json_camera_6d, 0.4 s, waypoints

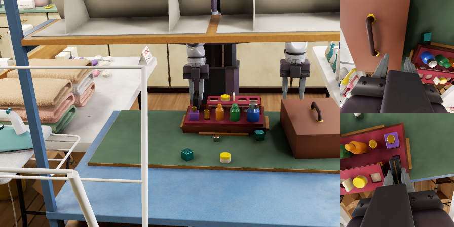R 101 -64 1724, 3 97 24, -99 -1 16, 23. L 425 -65 1551, 5 91 41, -98 -2 18, 45. Base. Camera 750, -6 -91 -40
{"right": {"position": [0.101, -0.064, 1.724], "rotation": [-0.163, 0.242, -0.956, -0.986, -0.014, 0.164], "gripper": 0.023}, "left": {"position": [0.425, -0.065, 1.551], "rotation": [-0.168, 0.411, -0.896, -0.984, -0.020, 0.175], "gripper": 0.045}, "base": [0.000, 0.000, 0.000]}

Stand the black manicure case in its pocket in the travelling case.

{"right": {"position": [0.101, -0.062, 1.725], "rotation": [-0.172, 0.240, -0.955, -0.985, -0.017, 0.173], "gripper": 0.014}, "left": {"position": [0.426, -0.065, 1.551], "rotation": [-0.161, 0.402, -0.901, -0.985, -0.012, 0.171], "gripper": 0.045}, "base": [0.000, 0.000, 0.000]}
